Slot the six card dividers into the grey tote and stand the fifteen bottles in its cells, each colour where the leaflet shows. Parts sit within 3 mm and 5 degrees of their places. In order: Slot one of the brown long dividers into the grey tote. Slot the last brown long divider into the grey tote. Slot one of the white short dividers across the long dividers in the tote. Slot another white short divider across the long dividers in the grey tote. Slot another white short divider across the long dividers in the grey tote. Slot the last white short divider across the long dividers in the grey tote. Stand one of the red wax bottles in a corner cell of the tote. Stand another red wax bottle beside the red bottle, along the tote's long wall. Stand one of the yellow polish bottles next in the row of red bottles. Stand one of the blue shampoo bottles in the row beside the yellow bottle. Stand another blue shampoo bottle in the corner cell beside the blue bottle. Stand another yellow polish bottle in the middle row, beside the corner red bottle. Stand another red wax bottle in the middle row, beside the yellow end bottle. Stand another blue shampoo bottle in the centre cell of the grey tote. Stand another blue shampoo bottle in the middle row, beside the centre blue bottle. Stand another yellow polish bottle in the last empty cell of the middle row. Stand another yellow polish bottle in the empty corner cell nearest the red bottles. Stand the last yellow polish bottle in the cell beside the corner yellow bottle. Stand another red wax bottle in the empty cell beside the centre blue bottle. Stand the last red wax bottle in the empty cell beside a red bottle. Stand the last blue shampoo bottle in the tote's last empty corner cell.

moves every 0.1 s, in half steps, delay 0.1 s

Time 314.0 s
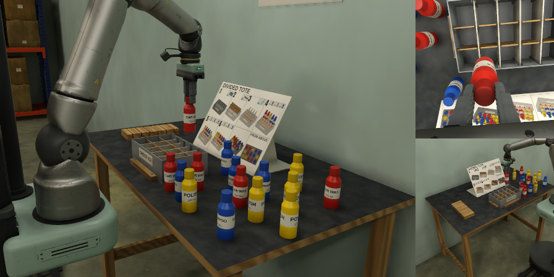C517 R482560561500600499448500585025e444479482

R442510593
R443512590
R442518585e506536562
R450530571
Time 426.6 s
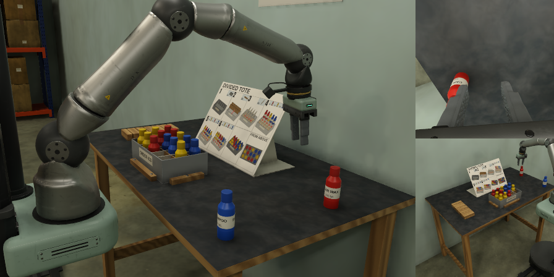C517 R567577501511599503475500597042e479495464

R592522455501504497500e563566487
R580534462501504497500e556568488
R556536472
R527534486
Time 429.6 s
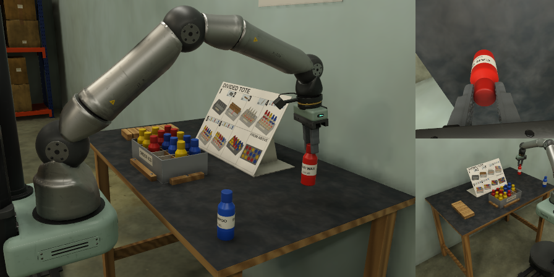C517 R568581505514599504474500597026e480496466

R412470552499492503500
R412470552498490501500
R410470552500492500500
R407472548500492500500e445464499
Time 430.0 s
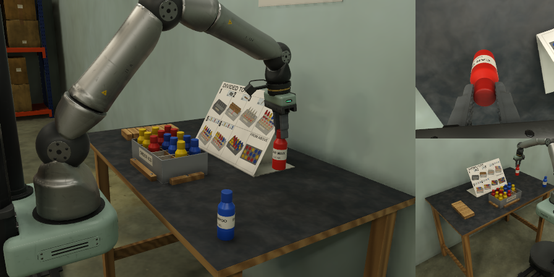C517 R551575515514599504469500595026e470488467

R408472545501492502500
R407470544501492502500
R404470543500492500500
R403472541500492500500
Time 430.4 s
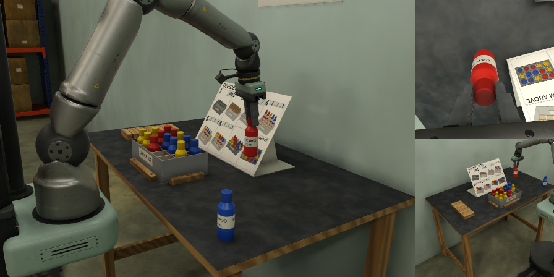C517 R527568527513599505463500593026e453479467

R404472539498492501500
R403472537499492503500
R402472535501492502500
R401472534500492500500
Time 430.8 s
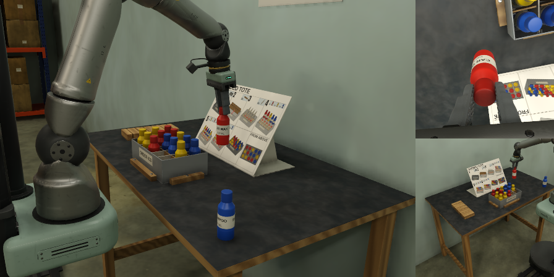C517 R506562535512599506457500590026e440474467

R400474532500492500500
R399480530500492500500
R398488528500492500500
R398498526500492500500
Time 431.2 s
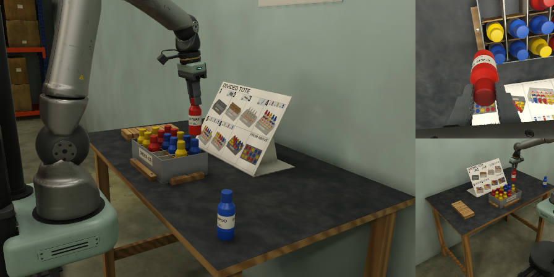C517 R483557542513599507452500587026e428471465

R403518523
R413536519499496503500
R437552513
R462562507
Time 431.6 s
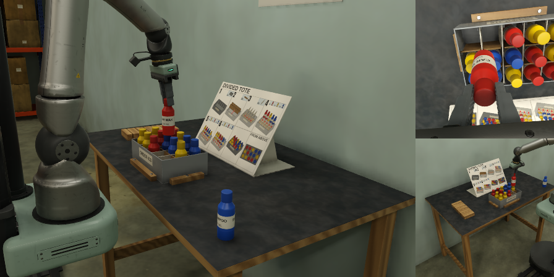C517 R464561546512599507448500586026e424471464

R482554504
R494536501
R500516500
hold
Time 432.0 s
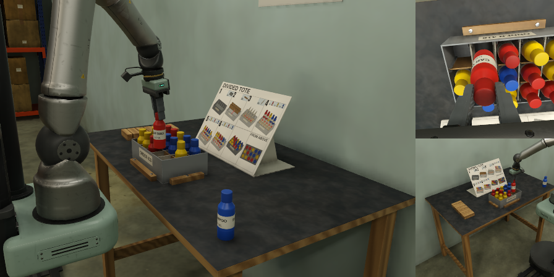C517 R459572547512599507448500585026e428472467

hold
hold
R502520499
R502544499
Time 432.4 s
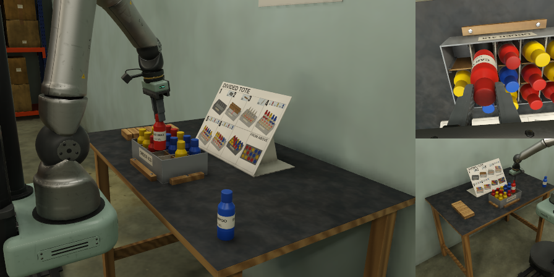C517 R459574547512599507448500585026e429472468

R500564500
R500574500
R500568500
R499554498
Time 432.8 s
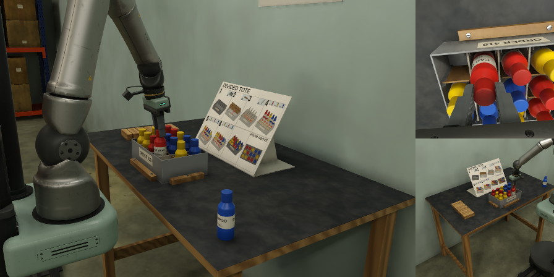C517 R459588547512599507448500585026e434474473

R499532498
R500516500
hold
hold
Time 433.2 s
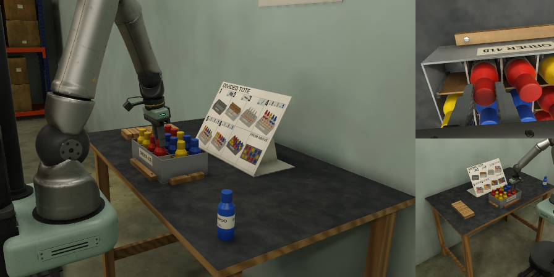C517 R459595547512599507448500585026e438476477

R500500500
hold
R500500500500500500516
hold
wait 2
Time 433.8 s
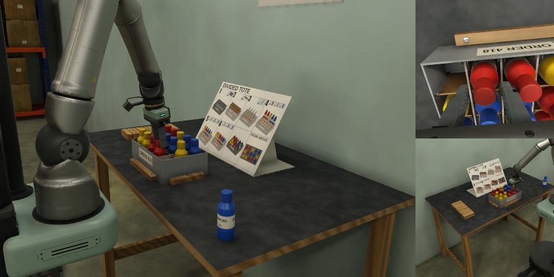C517 R459595547512599507448500585042e438476477

R500496500
R502478499
R505456492
R514438473
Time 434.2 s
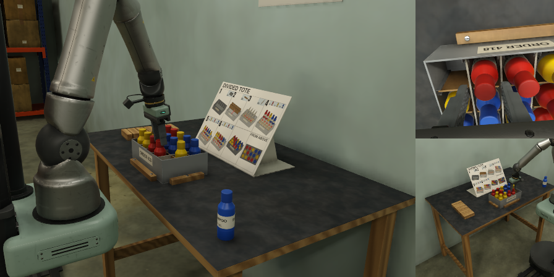C517 R459591547512599507448500585042e437475476

R526430451
R537440430498500501500
R543458414498500504500
R548474407498500504500
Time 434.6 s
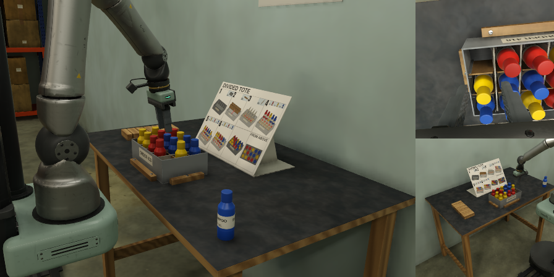C517 R466578535511599507448500585042e426471464

R550484406498500504500
R550492406
R550496403497500502500
R549500401495500503500
